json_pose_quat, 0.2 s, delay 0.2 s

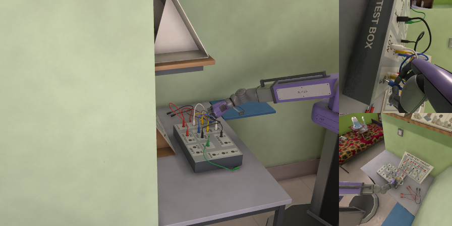R 401 -576 894, 27 -75 -60, 94 34 1, 0, tips 17 38 105, 19 56 104, 7 32 69, -8 29 64, -17 31 57. Base. Camera 1702 817 1928, -53 -71 -47, -80 60 0
{"arm": {"position": [0.401, -0.576, 0.894], "rotation": [0.366, 0.515, 0.733, -0.253], "gripper": 0.000, "thumb": [0.017, 0.038, 0.105], "index": [0.019, 0.056, 0.104], "middle": [0.007, 0.032, 0.069], "ring": [-0.008, 0.029, 0.064], "little": [-0.017, 0.031, 0.057]}, "base": [0.000, 0.000, 0.000]}

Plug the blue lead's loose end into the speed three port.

{"arm": {"position": [0.396, -0.567, 0.892], "thumb": [0.020, 0.056, 0.091], "index": [0.023, 0.040, 0.091], "middle": [0.007, 0.032, 0.070], "ring": [-0.008, 0.030, 0.063], "little": [-0.016, 0.031, 0.058]}}
